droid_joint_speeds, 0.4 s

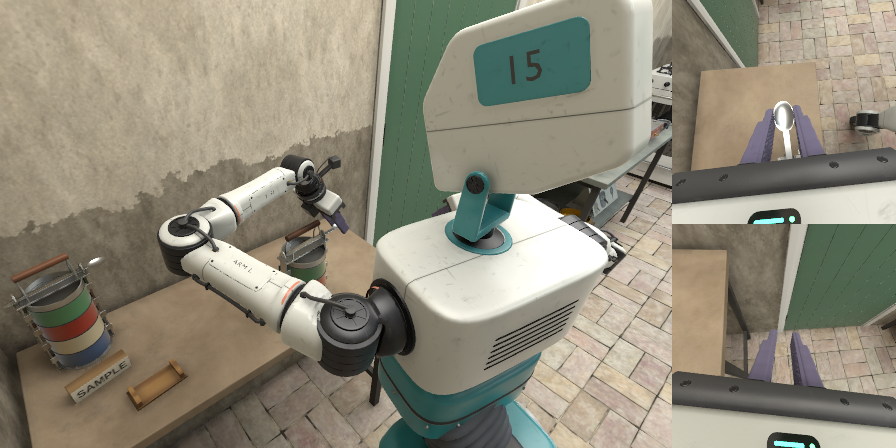R joints 12 60 -6 124 -135 77 33, 514 -360 154, 67 0 -75, 1 -100 0, 22. L joints 97 36 -90 100 -79 60 -9, 504 16 229, 17 -52 -84, -95 -31 -1, 29. Torso joints 350. Base. Camera -259 423 831, 73 -38 -57, -45 -89 2

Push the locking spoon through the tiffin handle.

[0.00, 0.00, 0.00, 0.00, 0.00, 0.00, 0.00, 0.83, 0.00, 0.02, 0.00, 0.02, 0.00, 0.00, -0.01, 1.00, 0.000, 0.000, 0.000, 0.000]
